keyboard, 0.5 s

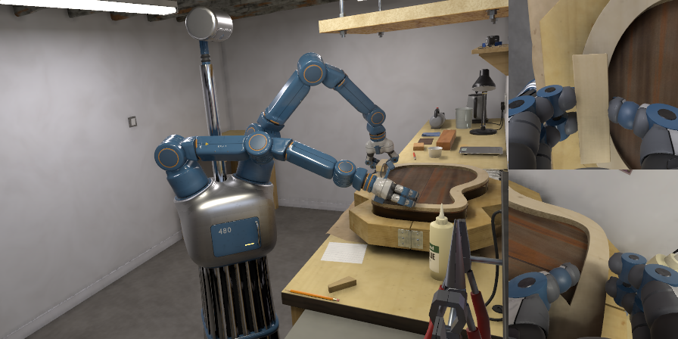R 446 458 1249, 85 34 -40, -32 -29 -90, 27, tips 0 -25 115, 15 24 117, -15 24 117. L 476 444 1639, 20 95 24, 88 -7 -47, 25, tips 0 24 107, 15 -24 109, -15 -24 109. Camera 634, -2 25 97, 99 10 0

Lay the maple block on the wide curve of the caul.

R> x15 thumb 0 3 -1 index 0 -3 0 middle 0 -3 0 L> f13 x15
